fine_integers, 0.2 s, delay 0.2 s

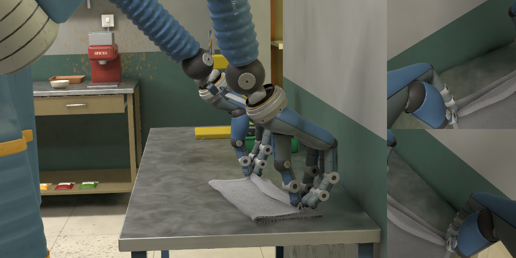R 694 -338 907, -1 0 -100, 88 -47 -1, 0, tips 26 64 198, 35 86 201, 7 82 199, -22 81 194. L 827 -96 906, -1 1 -100, -88 48 2, 0, tips 26 -62 199, 36 -85 201, 7 -81 198, -22 -81 194. Camera -401 -1082 1313, 70 69 -19, 70 -72 -3
69432,-33768,90720,-26887,-16122,115,0,2577,6419,19833,3534,8587,20062,704,8197,19866,-2188,8055,19399,82690,-9578,90633,16023,-26948,-264,0,2562,-6189,19854,3558,-8525,20094,678,-8093,19784,-2185,-8093,19389

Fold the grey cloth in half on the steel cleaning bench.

69448,-33672,90499,-26940,-16131,32,22,3051,10053,18309,3527,6266,19077,826,7334,19465,-2190,8052,19402,82741,-9541,90339,16164,-26907,-125,0,3042,-9974,18287,3528,-6072,19097,777,-7508,19486,-2187,-8088,19391
